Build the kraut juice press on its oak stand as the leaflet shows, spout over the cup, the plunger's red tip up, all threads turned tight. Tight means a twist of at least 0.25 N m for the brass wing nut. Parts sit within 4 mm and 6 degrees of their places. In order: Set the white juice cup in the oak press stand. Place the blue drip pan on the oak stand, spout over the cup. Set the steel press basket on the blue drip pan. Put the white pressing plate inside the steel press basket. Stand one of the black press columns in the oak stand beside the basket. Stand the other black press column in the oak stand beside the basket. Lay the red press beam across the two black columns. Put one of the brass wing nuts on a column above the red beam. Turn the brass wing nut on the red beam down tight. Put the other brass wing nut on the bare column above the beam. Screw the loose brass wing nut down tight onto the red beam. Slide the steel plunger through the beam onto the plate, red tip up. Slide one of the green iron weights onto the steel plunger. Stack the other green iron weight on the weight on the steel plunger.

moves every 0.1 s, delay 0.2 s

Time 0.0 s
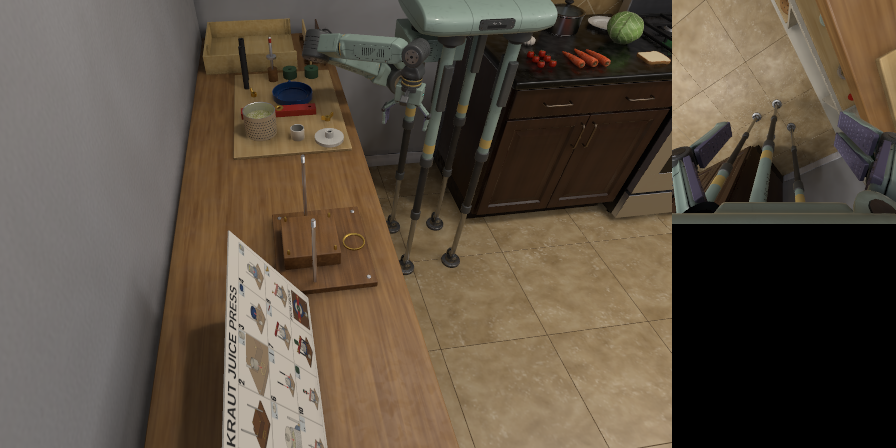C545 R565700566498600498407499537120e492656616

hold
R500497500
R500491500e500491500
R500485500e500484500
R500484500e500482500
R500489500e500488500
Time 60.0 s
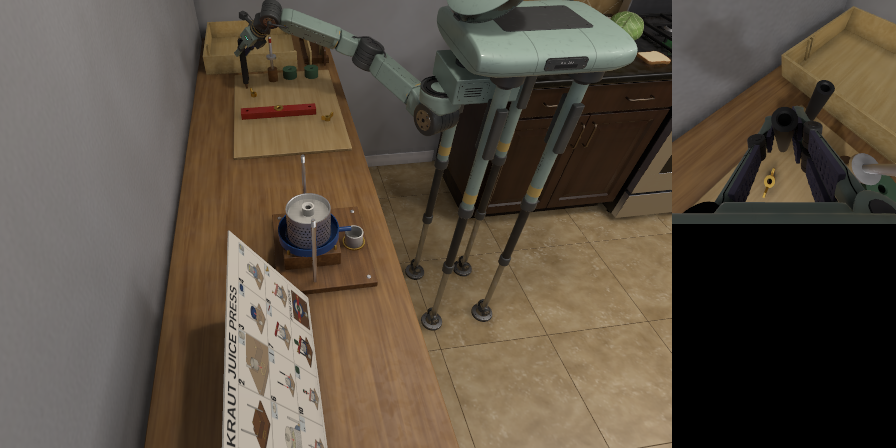C545 R417679661443571542559500581020e535670636

R510479470500494500500
R515479459500492500500
R517480453500490500500
R517481451500490499500e507496503
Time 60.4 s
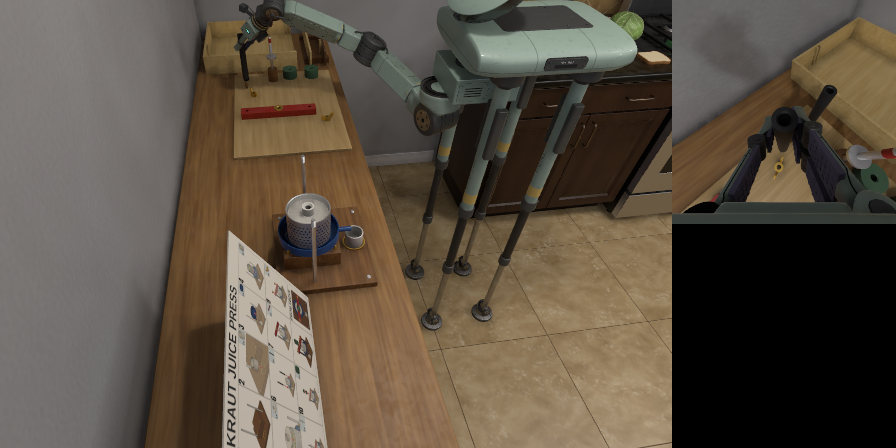C545 R420671652440571538553500585020e537667636

R517483451499490499500
R517485450499490499500
R517485451500490499500
R517485451500490499500
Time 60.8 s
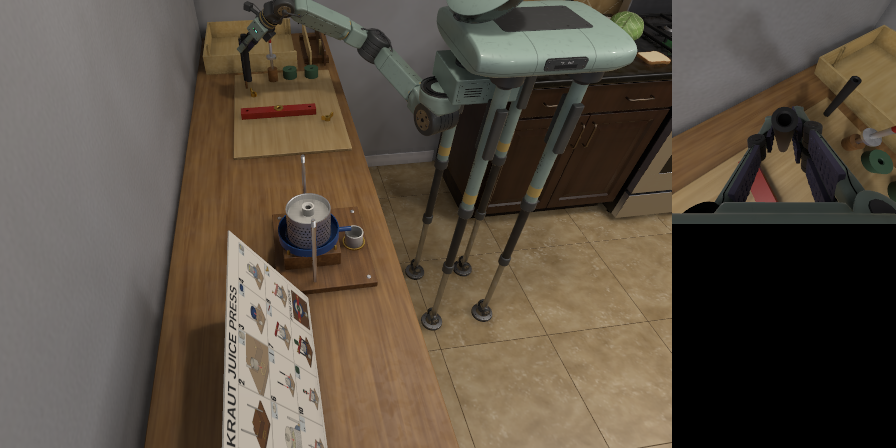C545 R428663627435571528539500592020e541664638

R518486451499490500500
R518486450499490500500
R518487451500490499500
R518487449500489499500
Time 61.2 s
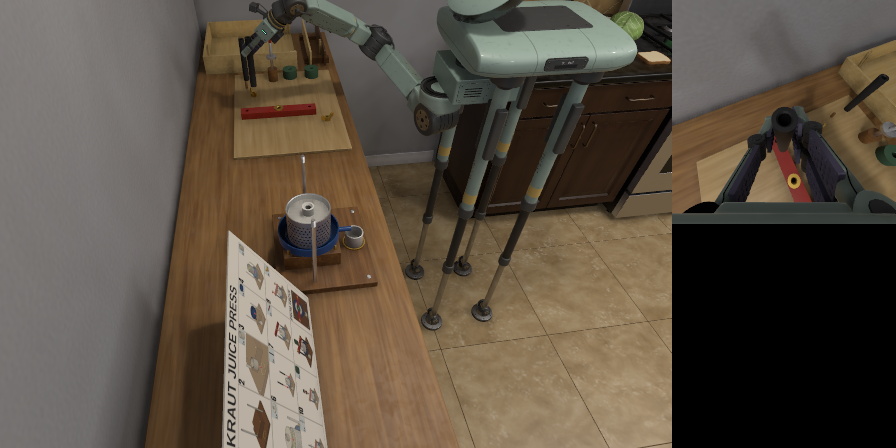C545 R435657609432571519527500596020e542662637

R518486451500490500500
R519487451500490500500
R519487450500490500500e490493489
R518487450500490500500
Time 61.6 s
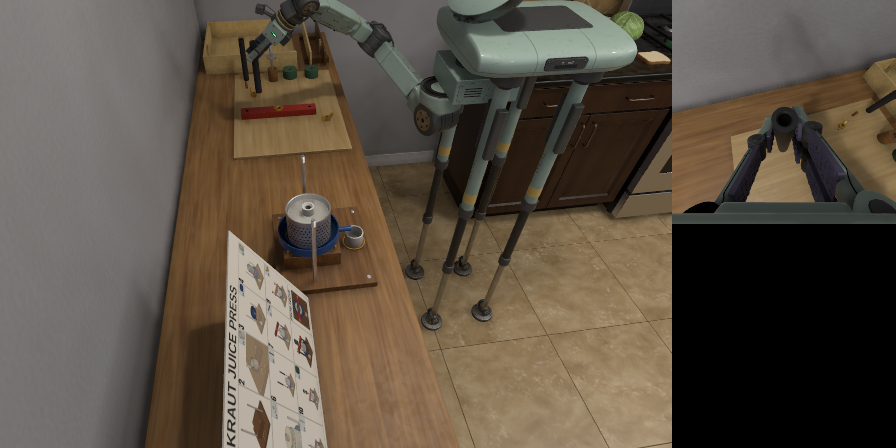C545 R444650584430571508510499600020e540657633

R519487449500490500500
R519488452500490500500
R519488451499490500500
R519488451499490499500
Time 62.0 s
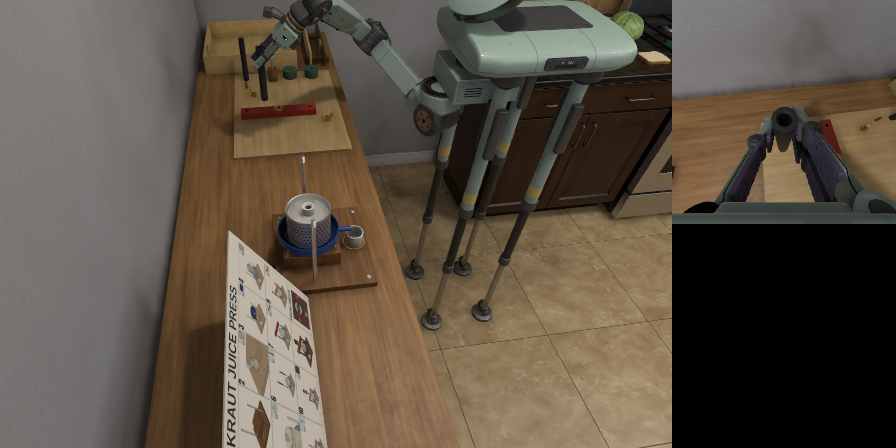C545 R451646565429571499497499600020e536653629

R519488451500490500500
R519488451500489500500e487490478
R519488450500489500500e486490476
R519488450500490500500e486490474
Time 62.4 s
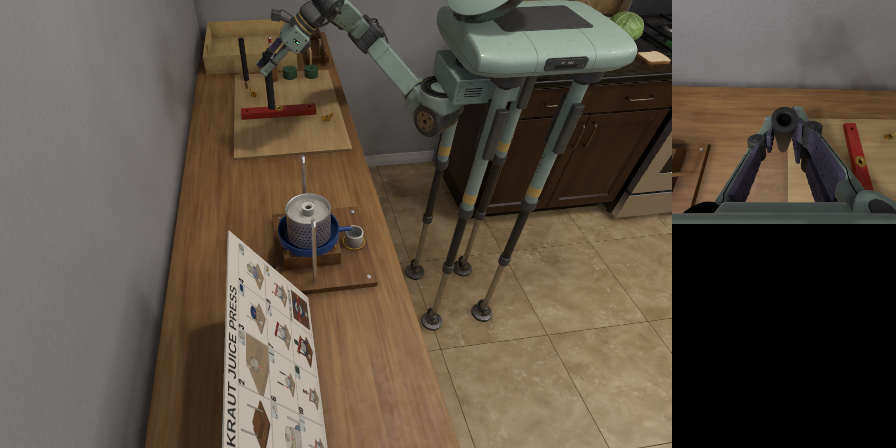C545 R459640543430571488482499598020e532648621

R520489452500490500500e480498470
R520489450500490500500e480499467
R519489450499490500500e487493468
R520489450500490501500e490491468
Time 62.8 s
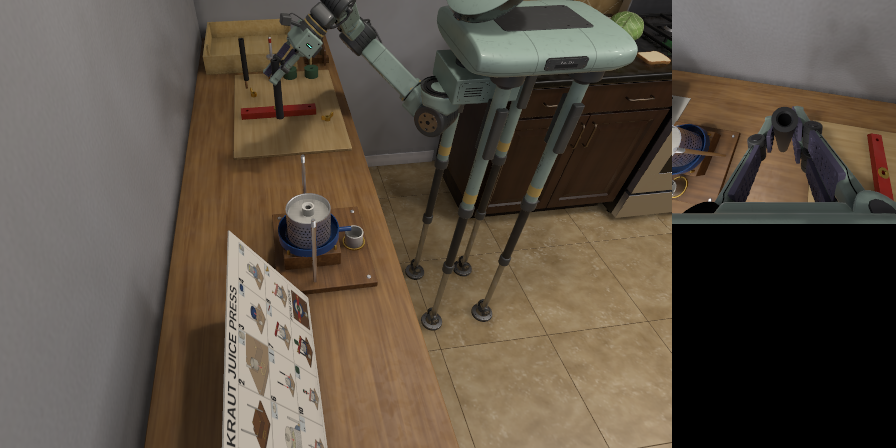C545 R468635519434571476465499594020e522644605

R520490451500490501500e485499463
R520491450499489500500e485500461
R520492450499489500500e492495463
R520492453500490501500e493497462
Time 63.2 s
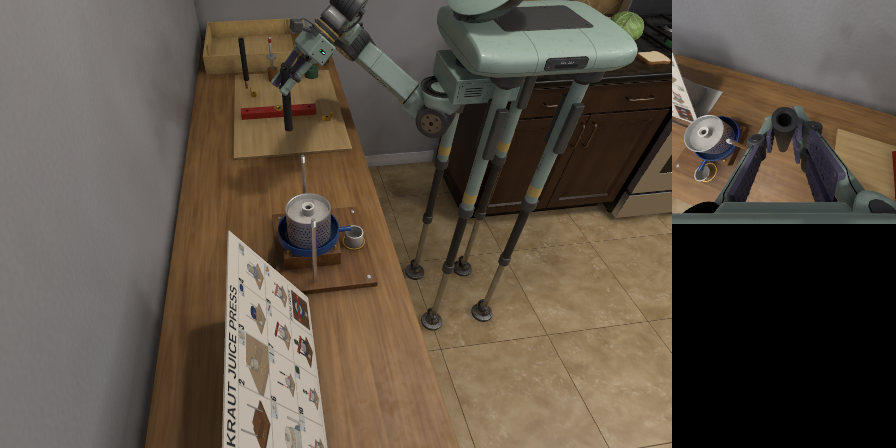C545 R477630496438571466451499587020e517642589

R518495457500491501500e490504461
R514499463500493500500e493504468
R509502475499495500500e498501483
R507502485499496500500e499501492
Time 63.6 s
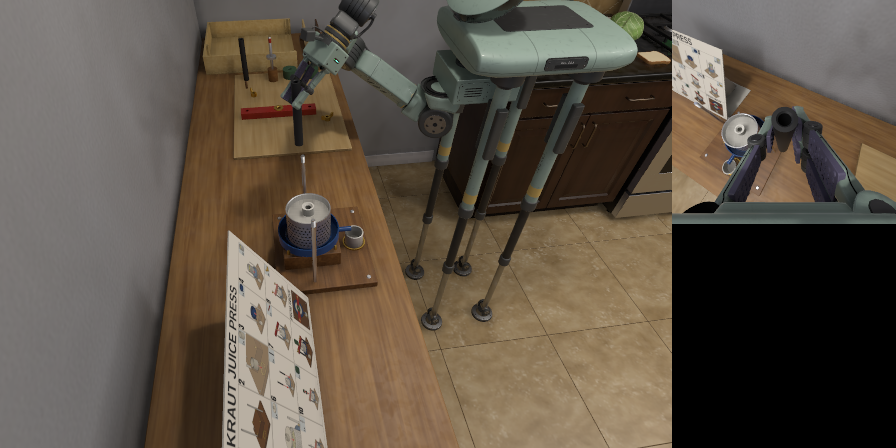C545 R484628479443571459441498580020e514641576

R503503494
R500504498
R499503500
R500501501
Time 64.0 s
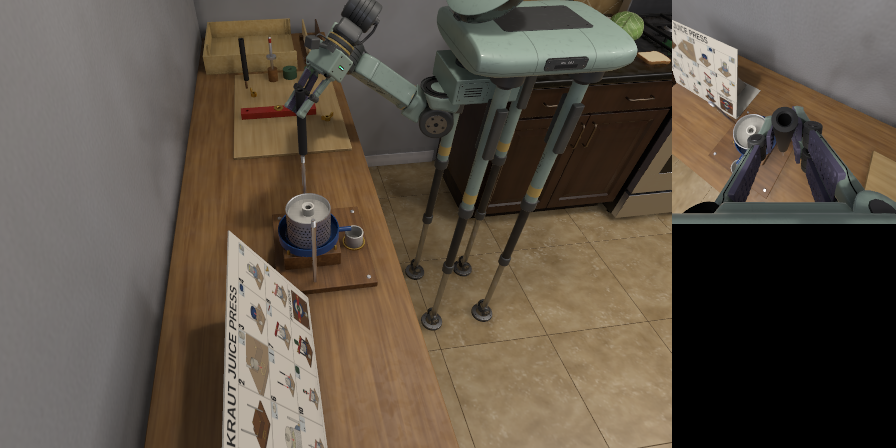C545 R486630473444571456437499578020e513642571

hold
hold
hold
R500502500
R500505500501500500500
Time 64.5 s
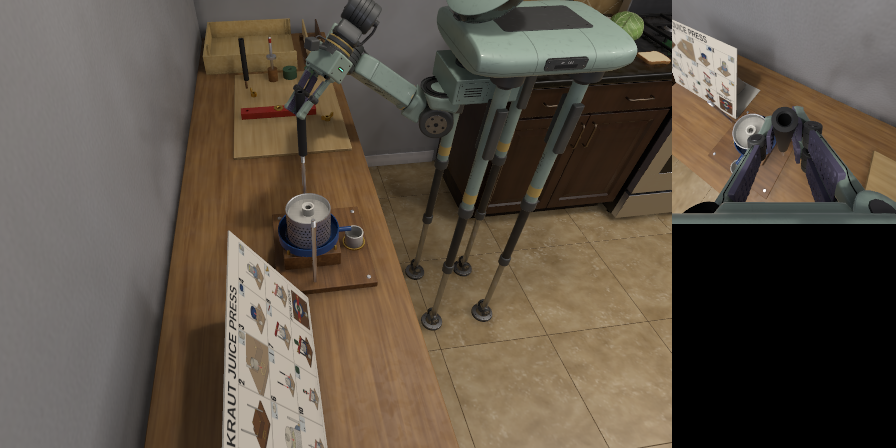C545 R486630473444571456437499578020e513642571

R500508500
R500513500
R500524500
R500536500
